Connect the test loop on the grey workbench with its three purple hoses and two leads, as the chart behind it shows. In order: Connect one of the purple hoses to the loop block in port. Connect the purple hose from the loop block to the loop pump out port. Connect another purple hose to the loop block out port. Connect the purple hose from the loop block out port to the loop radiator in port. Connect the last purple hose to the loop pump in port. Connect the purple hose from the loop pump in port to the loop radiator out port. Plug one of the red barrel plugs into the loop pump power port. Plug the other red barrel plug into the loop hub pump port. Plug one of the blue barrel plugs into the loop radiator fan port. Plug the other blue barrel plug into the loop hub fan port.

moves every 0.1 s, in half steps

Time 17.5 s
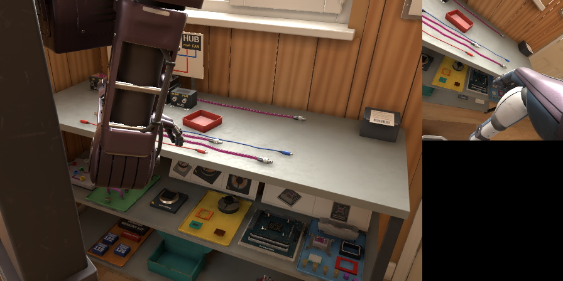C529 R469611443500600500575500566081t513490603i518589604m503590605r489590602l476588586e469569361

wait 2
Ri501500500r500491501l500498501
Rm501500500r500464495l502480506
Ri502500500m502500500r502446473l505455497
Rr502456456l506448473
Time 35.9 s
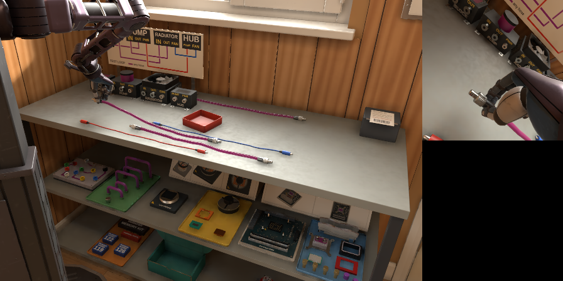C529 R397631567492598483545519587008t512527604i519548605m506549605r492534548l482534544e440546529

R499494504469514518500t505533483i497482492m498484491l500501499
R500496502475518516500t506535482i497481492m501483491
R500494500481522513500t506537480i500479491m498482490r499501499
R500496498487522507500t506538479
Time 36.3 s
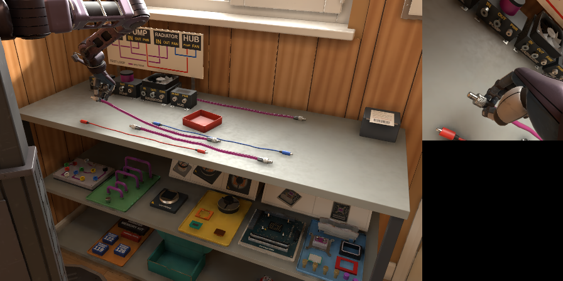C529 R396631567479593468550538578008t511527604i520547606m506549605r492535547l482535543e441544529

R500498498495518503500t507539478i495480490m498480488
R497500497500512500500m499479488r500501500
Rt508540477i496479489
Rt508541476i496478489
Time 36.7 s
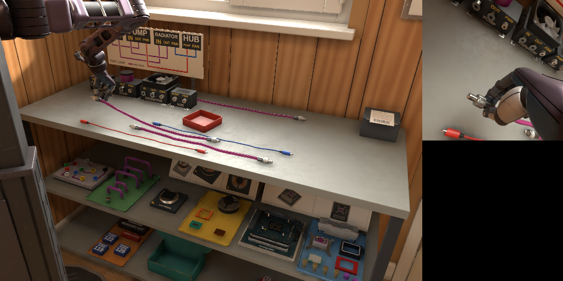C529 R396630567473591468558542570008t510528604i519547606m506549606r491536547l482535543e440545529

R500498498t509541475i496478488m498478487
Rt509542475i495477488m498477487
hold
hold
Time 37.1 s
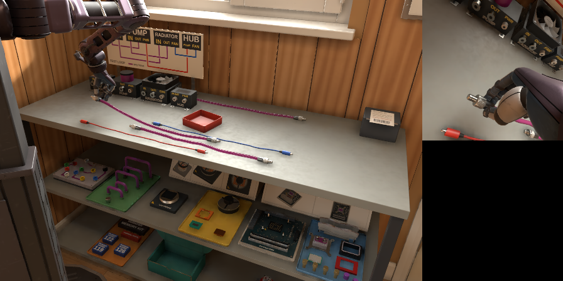C529 R396630567473591468558542570007t510528604i520546606m506549606r491536547l482535543e440545529

hold
B503500502
B513501507
B527502515
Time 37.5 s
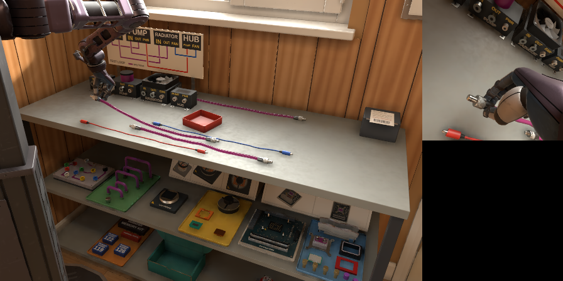C529 R395630568473591468557542571007t509528604i520546606m506549606r491536547l482535543e439545532

B540503523
B550504529
B557505533
B560505534
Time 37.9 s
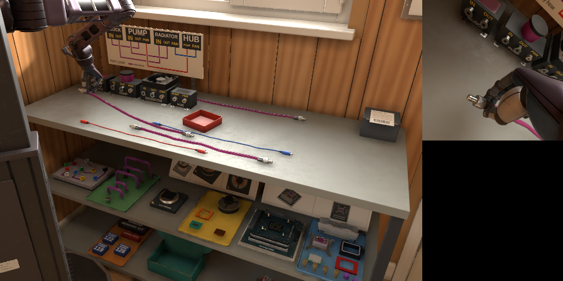C529 R375630590476591466551542575007t509528604i520546606m506549606r491536547l482535543e423545556

B558505533
B552505530
B544504526
B532503519
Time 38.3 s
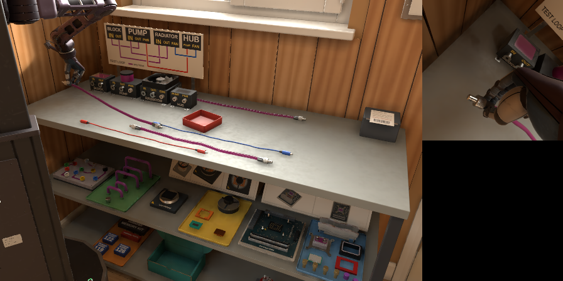C529 R354631609479591463545542579007t509528604i520546606m506549606r491536547l482535543e402545581

B519501511
R504496494
hold
hold
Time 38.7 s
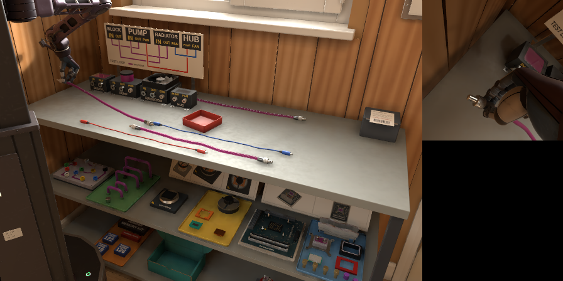C529 R347630615480591463543542580007t509528604i520546606m506549606r491536547l482535543e398544586

hold
hold
hold
hold
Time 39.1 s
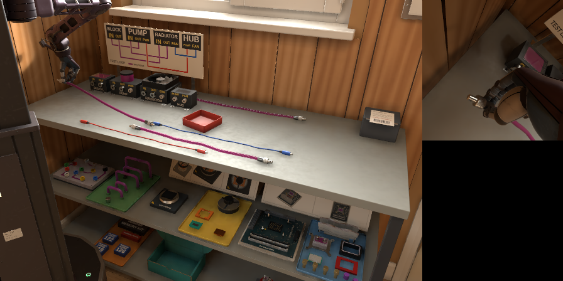C529 R347630615480591463543542580007t509528604i520546606m506549606r491536547l482535543e398545586

hold
R498498498500506500500
R498498498500514500500
R498500498500524500500
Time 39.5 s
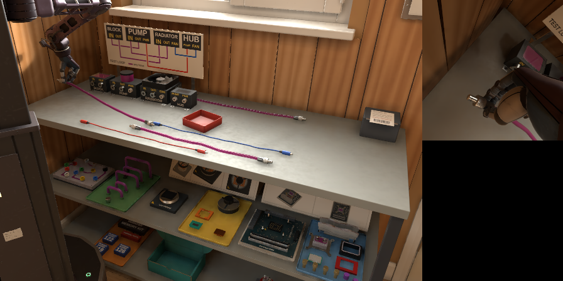C529 R347630615479591464546542578007t509528604i520546606m506549606r491536547l482535543e398545587

R498500498498532500500
R498498498498536500500
R498498498498538502500
R496498498500540502500
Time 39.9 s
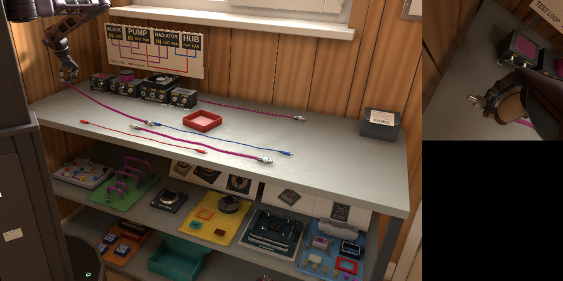C529 R346630615470590469563543564007t509528604i520546606m506549606r491536547l482535543e397545587

R496498498498540502500
R496498498498538500500
R498500498498540500500
R498500498500540502500
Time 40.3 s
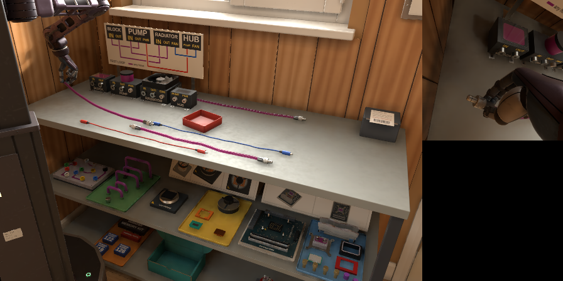C529 R346630615462590478578544544007t509528604i520546606m506549606r491536547l482535543e396546587

R496498496500540502500
R496498496500540502500
R496498498498538502500
R498500498498538502500e496496502
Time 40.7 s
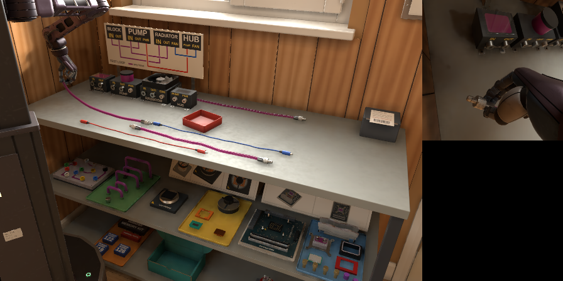C529 R345630616456589488586545523007t509528604i520546606m506549606r491536547l482535543e395547587

R500500496500538500500
R504502496500540498500
R508504494498540496500
R516506493498540494500
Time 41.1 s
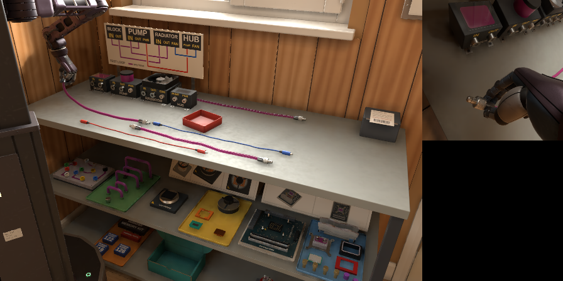C529 R346631615455589501589545495007t508528604i520545605m506549606r491536547l482535543e394547588

R522508493498538494500
R528510493496538492500
R532512493494538490500
R536516500493536488500
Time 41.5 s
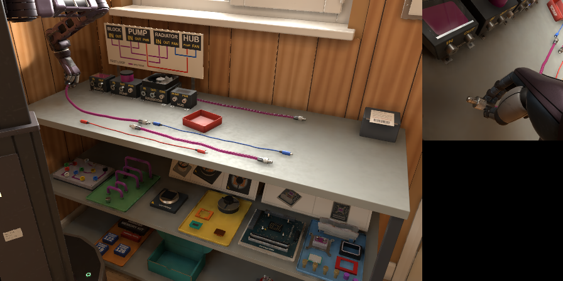C529 R350633615460591509587541473007t508528604i520545605m506549606r491536547l482535543e395549587

R538520510494532490500
R537522528496524494500
R534522543498514496500
R526518545
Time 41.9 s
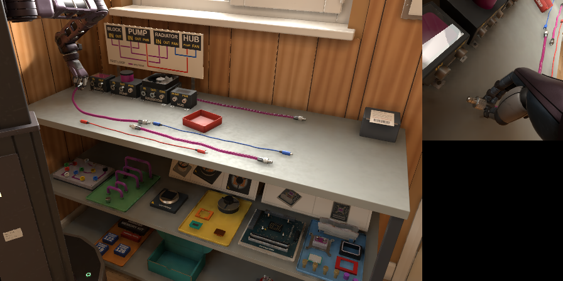C529 R358637619468594513582535454007t508528604i520545605m506549606r491536547l482535543e393551588

R518512535
R509506520
hold
hold
